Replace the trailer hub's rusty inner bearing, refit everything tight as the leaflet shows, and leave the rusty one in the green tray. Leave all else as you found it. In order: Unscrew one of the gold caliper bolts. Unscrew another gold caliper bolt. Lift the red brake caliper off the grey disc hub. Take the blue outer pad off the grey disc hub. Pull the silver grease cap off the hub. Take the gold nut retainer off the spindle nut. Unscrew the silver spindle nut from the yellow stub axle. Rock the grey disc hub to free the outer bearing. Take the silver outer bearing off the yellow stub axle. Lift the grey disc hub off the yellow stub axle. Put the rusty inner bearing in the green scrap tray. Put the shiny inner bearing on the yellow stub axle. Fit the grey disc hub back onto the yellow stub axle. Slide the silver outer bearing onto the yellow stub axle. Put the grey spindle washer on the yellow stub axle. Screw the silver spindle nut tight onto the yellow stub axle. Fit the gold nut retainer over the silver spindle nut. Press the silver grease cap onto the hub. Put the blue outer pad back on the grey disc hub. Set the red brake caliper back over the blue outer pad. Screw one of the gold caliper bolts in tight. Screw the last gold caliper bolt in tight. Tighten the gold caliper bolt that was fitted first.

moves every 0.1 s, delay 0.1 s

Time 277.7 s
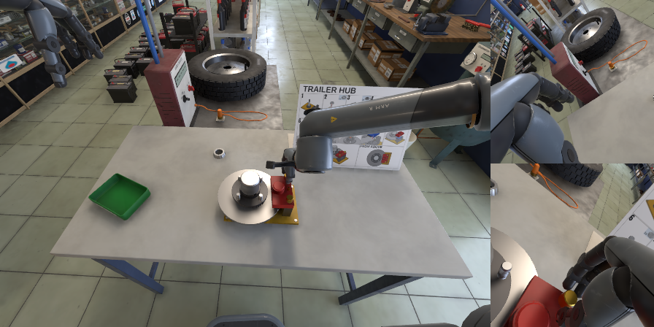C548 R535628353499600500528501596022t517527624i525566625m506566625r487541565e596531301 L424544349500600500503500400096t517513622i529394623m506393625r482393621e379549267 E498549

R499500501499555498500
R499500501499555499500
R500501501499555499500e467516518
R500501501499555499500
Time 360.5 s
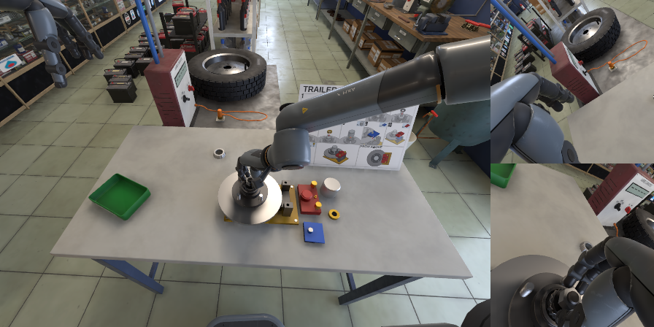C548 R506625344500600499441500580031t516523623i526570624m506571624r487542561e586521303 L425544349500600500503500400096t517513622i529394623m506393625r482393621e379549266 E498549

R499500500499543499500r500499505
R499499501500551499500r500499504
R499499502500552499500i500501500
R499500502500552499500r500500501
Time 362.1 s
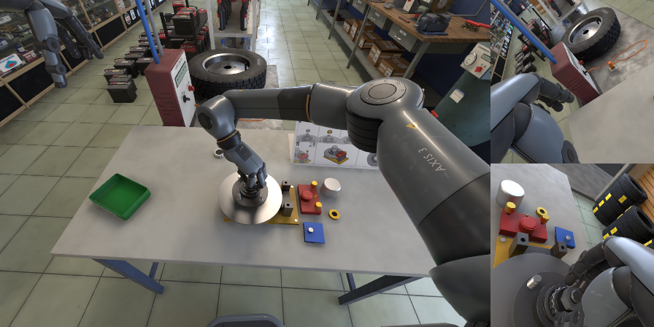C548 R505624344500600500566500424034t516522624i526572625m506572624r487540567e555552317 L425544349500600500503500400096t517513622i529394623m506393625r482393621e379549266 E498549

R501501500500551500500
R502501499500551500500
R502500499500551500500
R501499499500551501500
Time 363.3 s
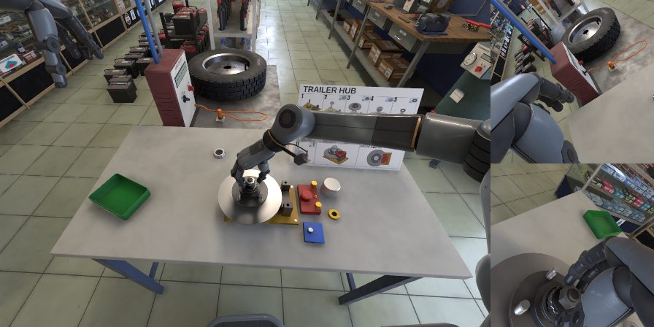C548 R506625343501600499400501503032t516523624i526571625m506571624r487540567e601553301 L424544349500600500503500400096t517513622i529394623m506393625r482393621e379549266 E498549

R499499498501512501500i499495500 L499500500
Rt500505500i499495500m500495500
Rt500504500i499494500m500498500
Rt500504500i500499500m500501500
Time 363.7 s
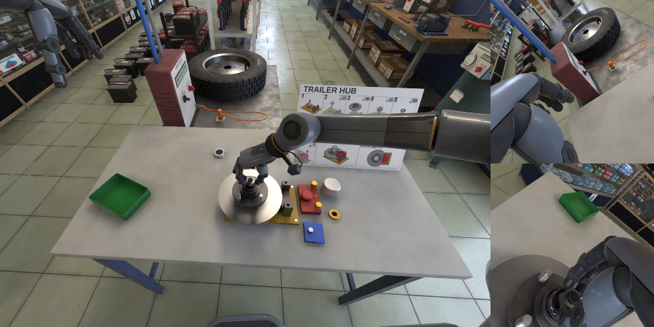C548 R506625343500600500401500514021t516528624i525566625m506566625r487540567e602550300 L424544349500600500503500400096t517513622i529394623m506393625r482393621e379549266 E498549

Rt501505499i500496499m500497499
R501501500500495500500t502514495i499491497m500492497r500500497
R500501501500476500500t503523491i499486495m500487495
R501501501500458499500t503524491i499485495r500500497
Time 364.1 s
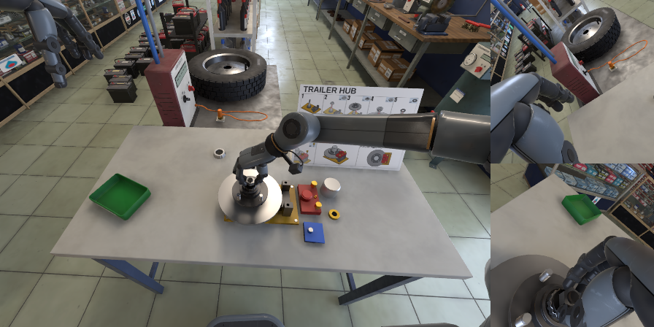C548 R506625343501600499400501498016t517531623i525564624m506565624r487540564e601554301 L424544349500600500503500400096t517513622i529394623m506393625r482393621e379549267 E498549

R500500503501450500500m500488495r500500497
R500500503500448500500t501522492r500500497
R499500503500448500500r500500497
R499500503501448500500r500500497
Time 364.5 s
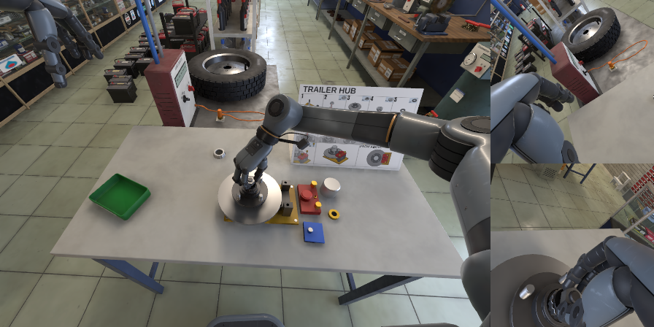C548 R506625343500600500430500429015t518532623i525563624m506565624r487540561e586560310 L424544349500600500503500400096t517513622i529394623m506393625r482393621e379549266 E498549

R499501503501448500500
R498501503501448499500t500521492r500501497
R498501503501447499500
R498500503501447499500
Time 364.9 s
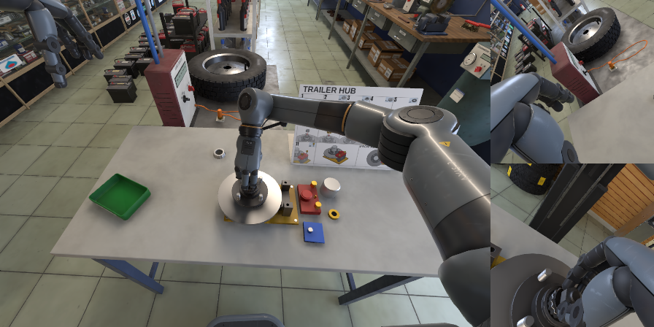C548 R506625344499600500501500400015t518533623i525563624m506565624r487541557e567559316 L424544349500600500503500400096t517513622i529394623m506393625r482393621e379549266 E498549

R498500502501448499500t499521492i499488496r500501499
R498501502501448500500
R498501501501447500500e478475502
R498501500501447500500
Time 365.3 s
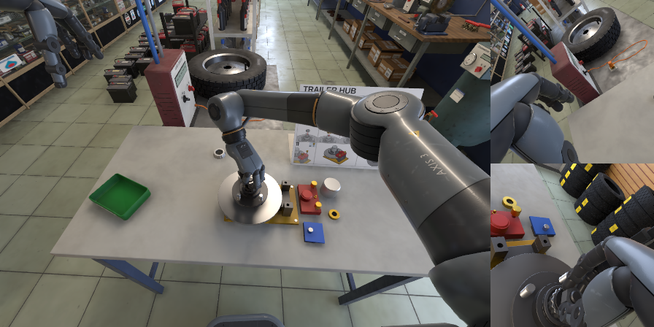C548 R505625344499600500571500430015t517533623i525563624m506566624r486542556e555551317 L424544349500600500503500400096t517513622i529394623m506393625r482393621e379549266 E498549

R499501500501448500500e491473499
R499501500501448500500
R500501499501447500500
R500501499501447500500
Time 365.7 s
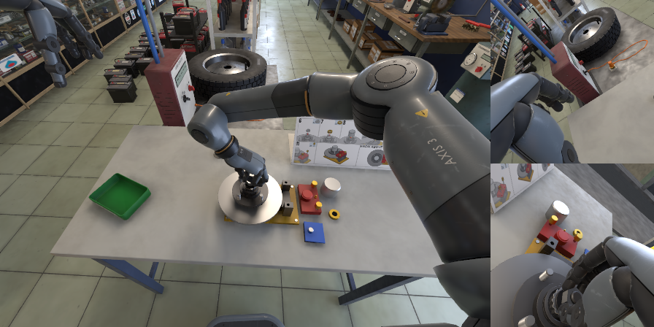C548 R505624344500600500600500501015t516532623i525562624m506565624r486542556e554540316 L424544349500600500503500400096t517513622i529394623m506393625r482393621e379549266 E498549

R501501499501448501500i499490497m500487495r500501500
R502501499501448501500 L502500501
R502501499501448501500
R503501499500448500500
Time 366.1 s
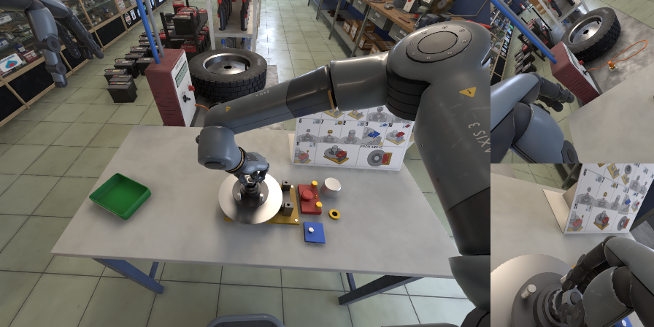C548 R505624344499600500570501572015t516532623i525561624m506565624r486543556e563530314 L425544349501600500503500400096t517513622i529394623m506393625r482393621e380549267 E498549

R503501499500448500500
R503501499501448501500
R504501500501448502500
R504500500500449501500
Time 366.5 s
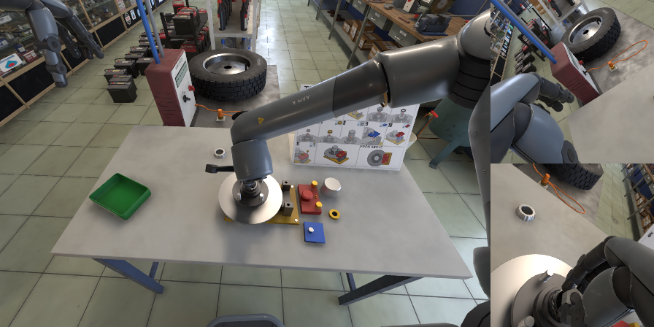C548 R505624344500600499498501600015t516532623i525561624m506565624r486543556e579525309 L425544349501600500503500400096t517513622i529394623m506393625r482393621e379549267 E498549

R504501500501453501500
R503501501500457501500
R502500502500470501500 L500500500
R502500503501487502500
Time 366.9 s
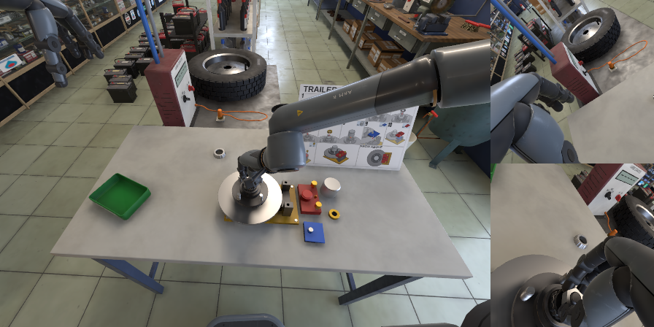C548 R505625343501600499441501580015t516532623i525561624m506565624r486543556e587522304 L425544349500600500503500400096t517513622i529394623m506393625r482393621e379549267 E498549

hold
hold
hold
R502497503t502523492i499492497
R502494503
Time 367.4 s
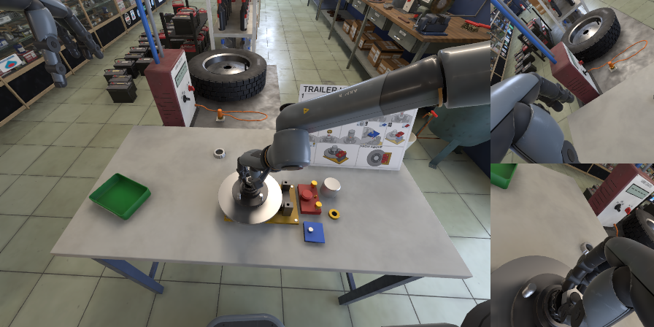C548 R505624344500600500438500579015t516532623i525561624m506565624r486543556e588522303 L424544349500600500503500400096t517513622i529394623m506393625r482393621e379549267 E498549

R501495503
hold
hold
R501491503500505500500
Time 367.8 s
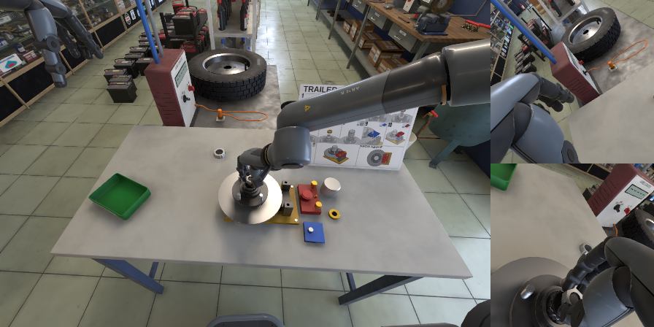C548 R505623344500600500438500579015t516532623i525561624m506565624r486543556e589522303 L424544349500600500503500400096t517513622i529394623m506393625r482393621e379549267 E498549

R502483502500510500500
R507478500500514500500e504486491
R514479495500517500500
R530487487500517500500t502520493i500493498
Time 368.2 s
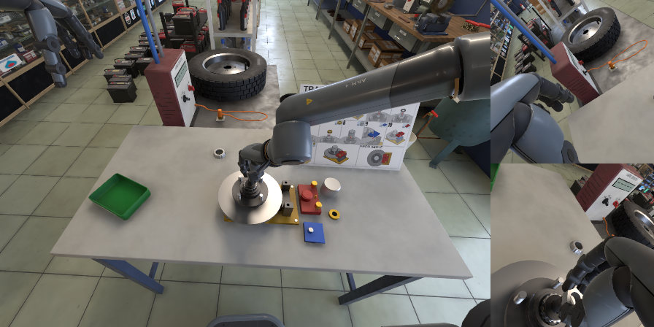C548 R508616343500600500452500588015t516532623i525561624m506565624r486543556e591517298 L424544349500600500503500400096t517513622i529394623m506393625r482393621e379549266 E498549

R546495479499517500500t503522491i499492497m500486494
R554498475499517499500
R556501474500517499500e538502459
R555507475500517499500t502522492e536508458
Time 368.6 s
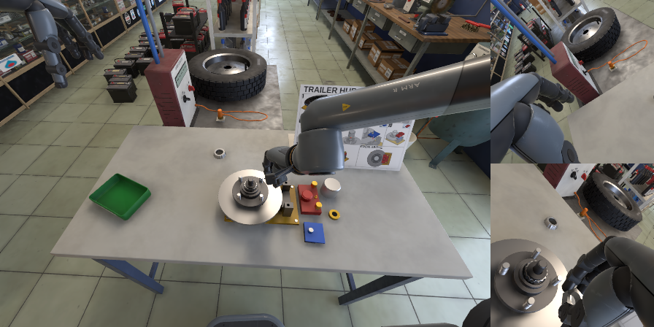C548 R528614334500600500476500597014t516532622i525562624m506565624r486543556e607517283 L424544349501600500503500400096t517513622i529394623m506393625r482393621e379549266 E498549

R553512476499517500500e535515455
R551519477499516500500e532521455 L499500500
R550525477500515499500e529527453
R551527477500515499500e523528449
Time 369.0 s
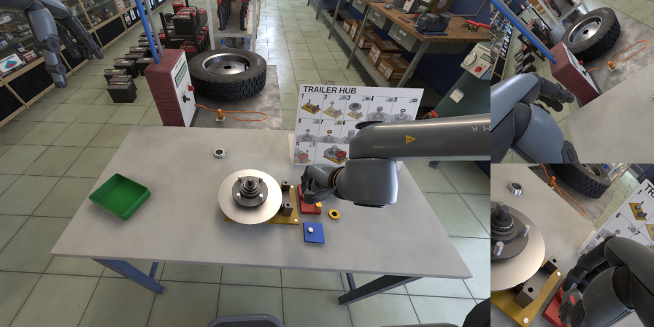C548 R551621324499600500500500600015t516532623i525561624m506565624r486543556e622527263 L424544349501600500503500400096t517513622i529394623m506393625r482393621e379549266 E498549

R550528479499515499500
R540534483499512499500
R528543487500509499500
R514547493500505499500e497509535
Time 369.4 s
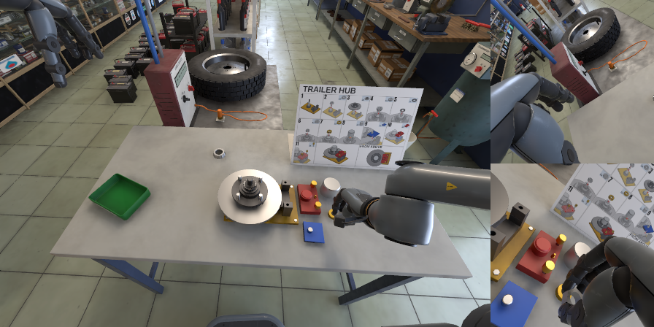C548 R570635316499600500520500598015t516532623i525561624m506565624r486543556e625532254 L424544349500600500503500400096t517513622i529394623m506393625r482393621e379549267 E498549

R504545499
R500534500499500500500
R499520500
R499508498
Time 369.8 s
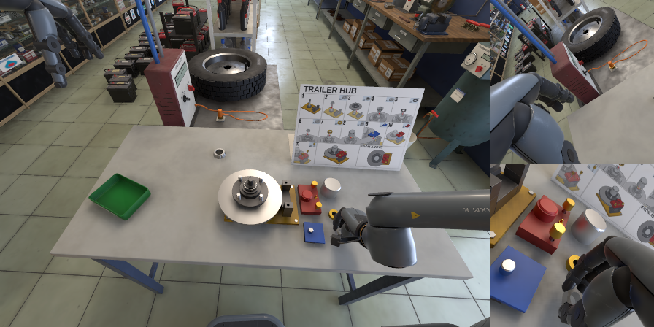C548 R573652314499600499522501598015t516532623i525561624m506565624r486543556e623538267 L424544349500600499503499400096t517513622i529394623m506393625r482393621e379549266 E498549

R500502498 L500499498
hold
hold
R500499501t502517495i500494499m500489496
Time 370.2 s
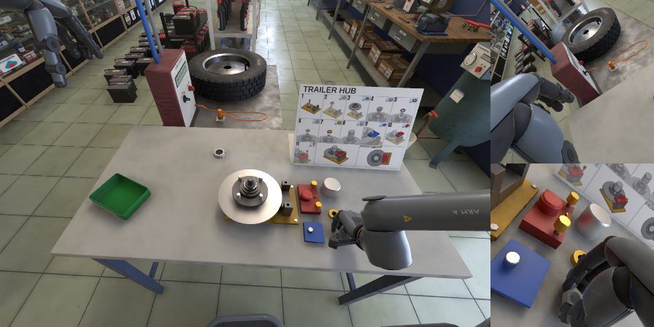C548 R573654314499600500522500598015t516532623i525561624m506565624r486543556e623538269 L424544349500600500503500400096t517513622i529394623m506393625r482393621e379549267 E498549

Rt501506499i500498500m500496499
R500498499t500499500i500501500m500501500
R500498499m500501500
R500498500t500499499i500502499m500502499
